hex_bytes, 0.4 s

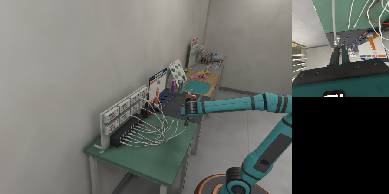R 330 637 1200, 15 59 79, -98 0 18, 9. Base. Camera 795, 2 39 92, 100 -5 0

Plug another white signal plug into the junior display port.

9D7AFD5045558025ECFF7800800800
